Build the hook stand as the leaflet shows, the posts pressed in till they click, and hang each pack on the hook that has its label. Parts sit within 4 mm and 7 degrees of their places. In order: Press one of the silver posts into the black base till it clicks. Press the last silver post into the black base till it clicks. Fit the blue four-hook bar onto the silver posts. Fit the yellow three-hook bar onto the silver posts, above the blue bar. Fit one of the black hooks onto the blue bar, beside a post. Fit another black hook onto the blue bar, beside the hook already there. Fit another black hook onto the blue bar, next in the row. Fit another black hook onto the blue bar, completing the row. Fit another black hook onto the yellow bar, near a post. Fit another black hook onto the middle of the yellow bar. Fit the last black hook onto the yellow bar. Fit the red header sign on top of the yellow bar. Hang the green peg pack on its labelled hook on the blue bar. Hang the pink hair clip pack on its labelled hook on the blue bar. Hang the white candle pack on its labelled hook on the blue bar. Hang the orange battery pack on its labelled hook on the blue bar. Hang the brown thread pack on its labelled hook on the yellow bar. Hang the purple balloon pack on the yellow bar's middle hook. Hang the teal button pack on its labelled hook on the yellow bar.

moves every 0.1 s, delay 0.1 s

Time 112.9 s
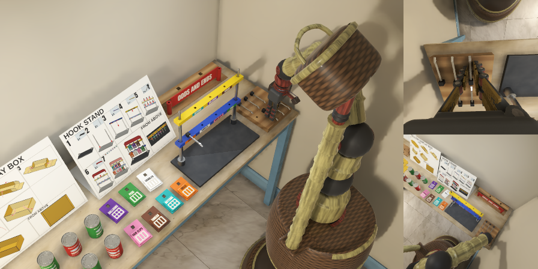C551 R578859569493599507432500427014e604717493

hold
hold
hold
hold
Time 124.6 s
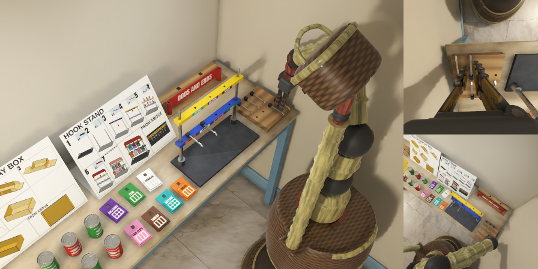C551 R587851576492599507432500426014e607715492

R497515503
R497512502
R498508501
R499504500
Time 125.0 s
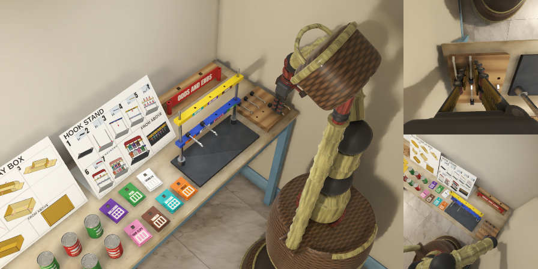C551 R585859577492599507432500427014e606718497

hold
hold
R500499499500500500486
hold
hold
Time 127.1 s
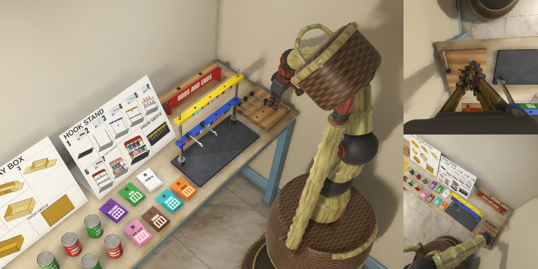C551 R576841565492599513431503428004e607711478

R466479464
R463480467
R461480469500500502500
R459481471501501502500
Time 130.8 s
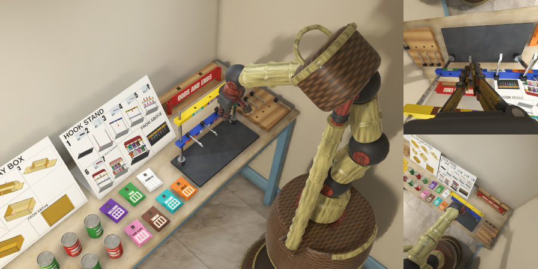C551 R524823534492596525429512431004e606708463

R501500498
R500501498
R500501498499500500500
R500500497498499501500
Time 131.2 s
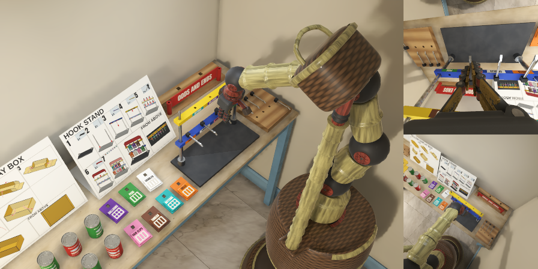C551 R524824534491596526429513431004e606708463

R501500497497499502500
R503500498497499502500
R505500499496499502500
R506500500494499501500
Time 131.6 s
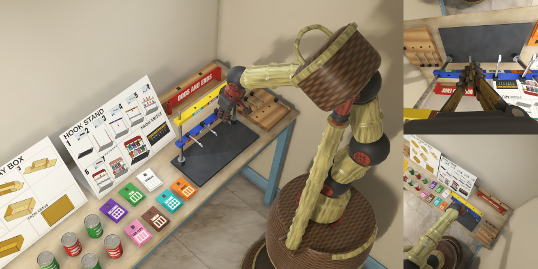C551 R524824533488596524429509430004e607707462

R504500501492499500500
R502499502492499497500
R501499503492500496500
R501500503493500496500
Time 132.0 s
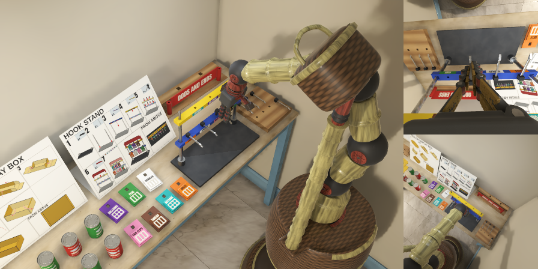C551 R525824534489599513430502428004e603708466

R501501503495500497500
R500502502497500498500
R500504501498500498500
R501505501
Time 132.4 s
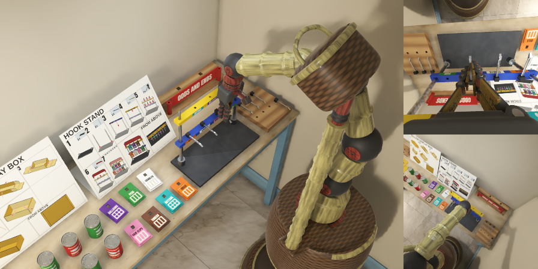C551 R524825535493600506430500428004e599708470

R501505501
R501502500500500500500
hold
hold
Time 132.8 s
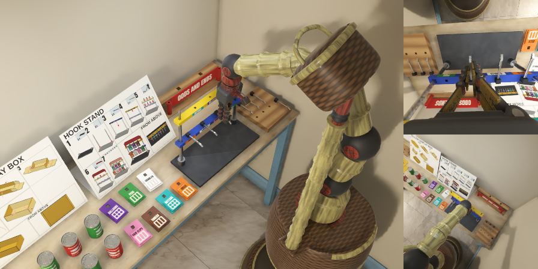C551 R524827535494600505431500428004e598709471

R501498500500500500510
R501498500500500500508
hold
hold
hold
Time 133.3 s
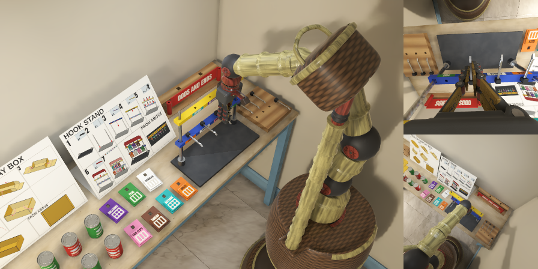C551 R524827535495600505430500428012e598709471

hold
hold
R503493498
R506484496
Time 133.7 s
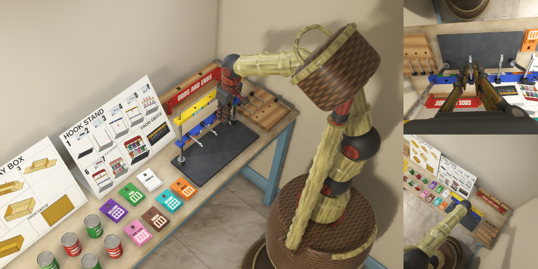C551 R524827535495600505430500428014e599708470

R516481495
R529485496
R538498507501500500500
R541510522502500499500
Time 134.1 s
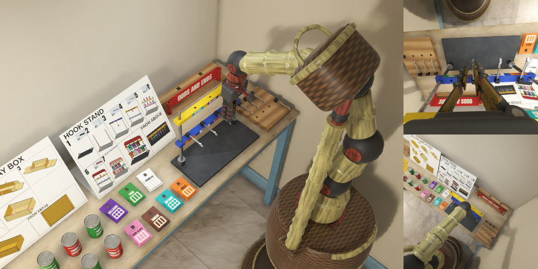C551 R532821534494600506431500428014e606707465

R541519532
R541521534502499499500
R542520533503499499500
R543519532503499498500
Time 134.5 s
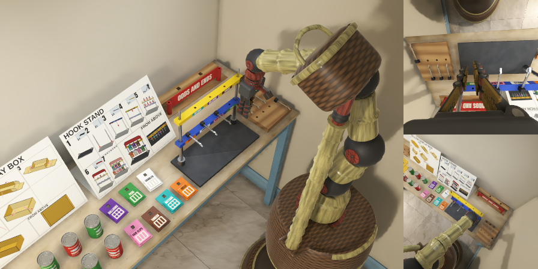C551 R549829547495600508431502427014e607708468

R542519532
R542520534502500499500
R542519534502500499500
R543519533502500499500
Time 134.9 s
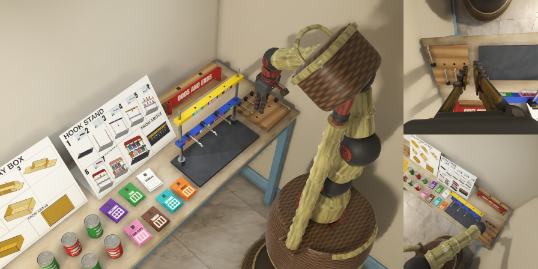C551 R565836559495599509432504427014e606709474

R542518533502500499500
R542518533
R539516531
R534515527
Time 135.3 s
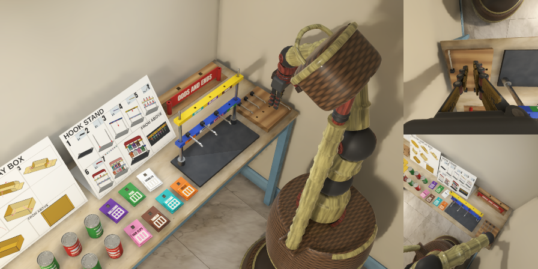C551 R582844573495599510432504427014e606712485

R526511520
R518507513
R510503508
hold
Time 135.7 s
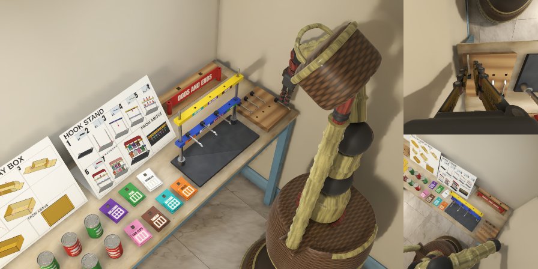C551 R593850582495599511432505427014e608715494

R500499500501500499500
hold
hold
hold
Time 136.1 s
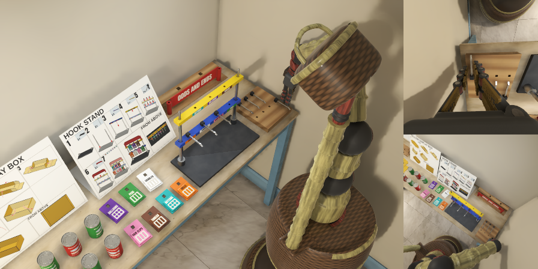C551 R594850583496599511432506427014e608715494

hold
hold
R499498498
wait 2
R500499499
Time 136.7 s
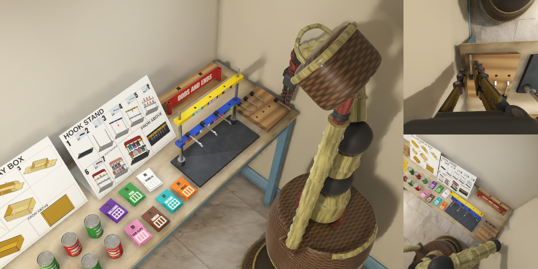C551 R594850583496599512432506427014e608715494

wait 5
R499504501
R498511502
R498515503
R498515503
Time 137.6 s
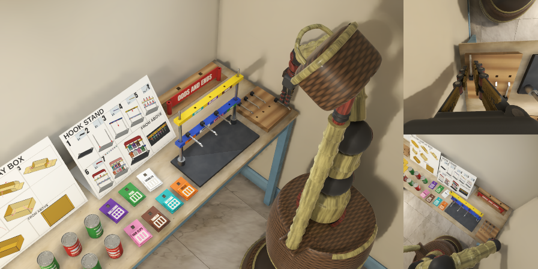C551 R593854584496599511432506427014e608717498

R498512502501499500500
R499509501
R500504500
hold
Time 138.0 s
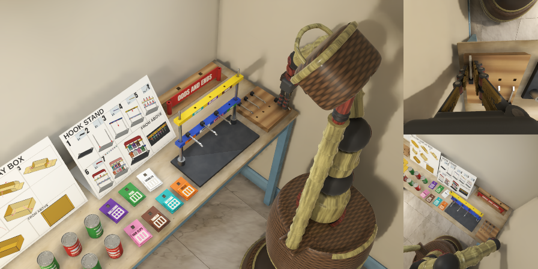C551 R593859585496599512432506427014e607719501

hold
R500498499500500500486
hold
hold
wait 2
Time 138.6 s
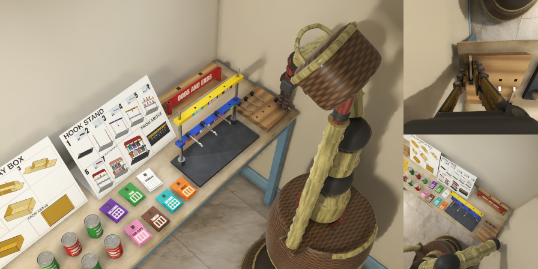C551 R593859585496599512432506427014e607719501

hold
hold
hold
hold
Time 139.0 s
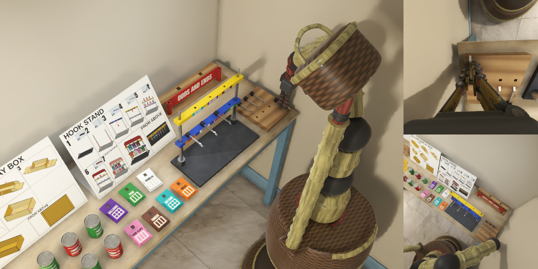C551 R593859585496599512432506427005e607719501

hold
R501494499
R501486499
R501479498
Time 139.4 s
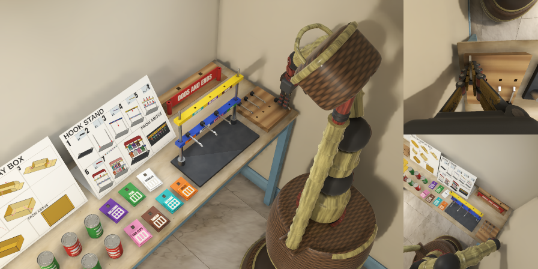C551 R593859585496599512432506427004e607719500

R500476498
R496476495
R489475489
R480476479501501501500
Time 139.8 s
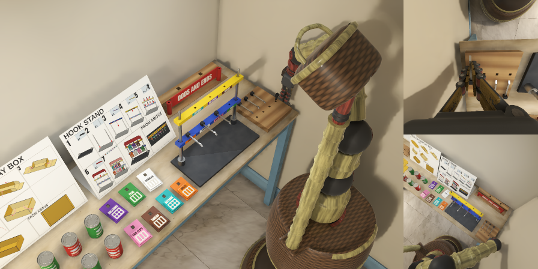C551 R592849584496599512432506427004e608714492

R471475471502501501500
R466475466502500501500
R464475465502500501500
R463476465502501502500
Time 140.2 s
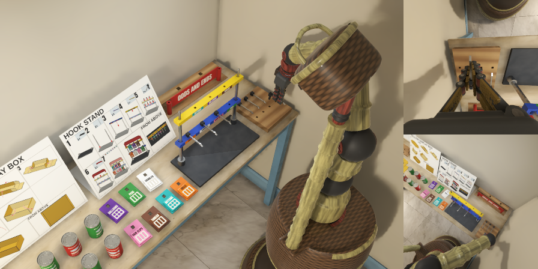C551 R581840573496599515432508427004e607711480

R463477465502501502500
R463477465501500502500
R463478466501500502500
R461478467502501503500
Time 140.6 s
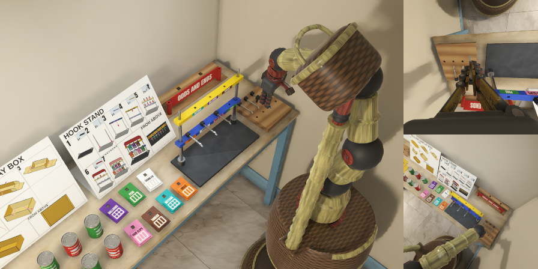C551 R563829557495598519431510429004e610708463

R460478469503501503500
R461481475
R463486485501500502500
R469493497501500502500
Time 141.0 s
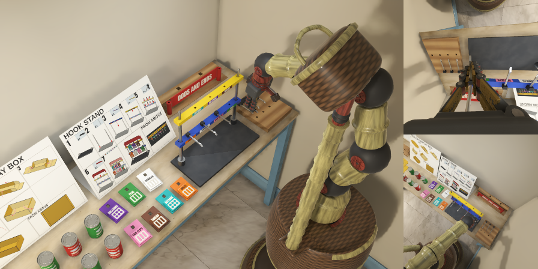C551 R547821545493597523430512430004e612707459

R479498505
R489501507
hold
hold
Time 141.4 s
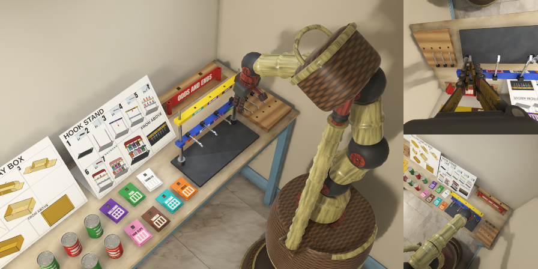C551 R538821547492597524429511430004e609707462

hold
hold
hold
hold
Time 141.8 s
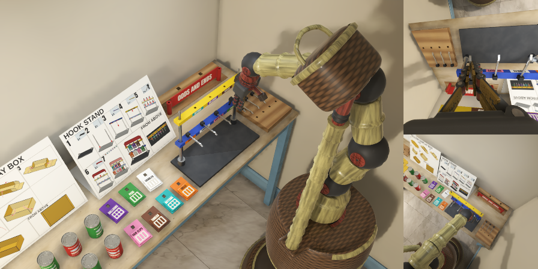C551 R539821547492597524429511430004e609707462

R501498500
hold
R502498501
hold
R502498500
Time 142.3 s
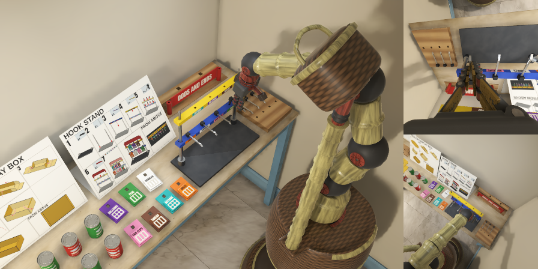C551 R539821547492597524429511430004e609707462

hold
hold
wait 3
R501499500501501499500
R500501501503501498500
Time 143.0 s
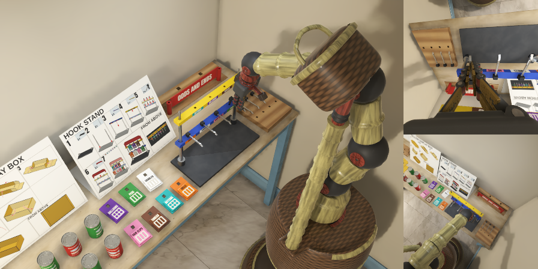C551 R539821547492597524429512430004e609707462

R498502502504501497500
R498503502503500498500
R500504501
R501504500
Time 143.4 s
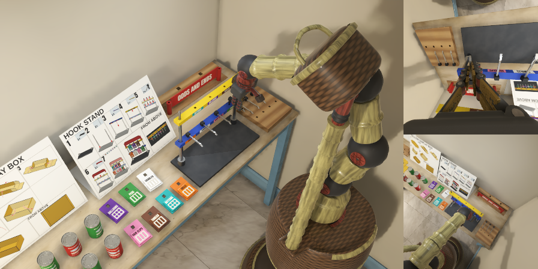C551 R538822548496596528429517431004e608708463

R501502499
R501501498
R500501498
R500501497499500500500
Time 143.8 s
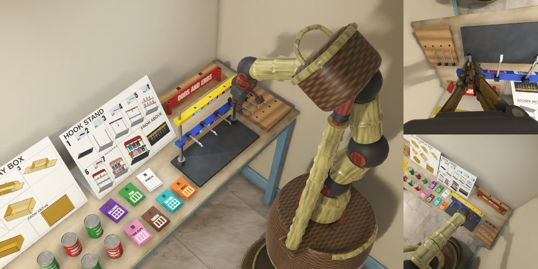C551 R538823548495596529429517432004e608708463

R501501497498500501500
R502501497497499502500
R504501498496499503500
R505500500495499502500
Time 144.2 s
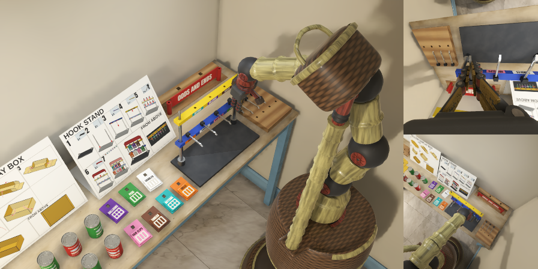C551 R537823547493596528429514431004e608707463

R506500501494499500500
R503499502493499499500
R502498503492500497500
R501498503492500496500
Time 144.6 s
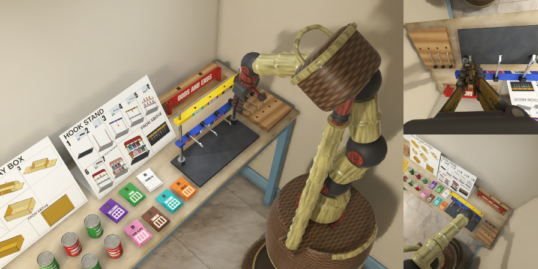C551 R538824548491598520430508429004e607707465

R500500503494500496500
R500502503496500497500
R500502502498500498500
R501503501499500499500
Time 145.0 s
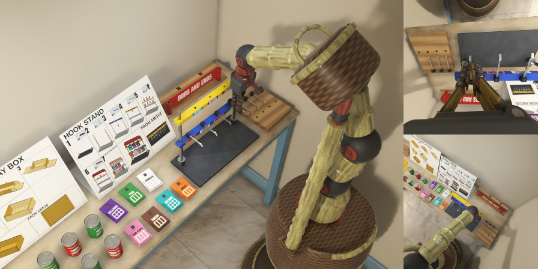C551 R538824549497600510430505428004e601708472

R501503501
R501503501500500500500
R501503501
hold
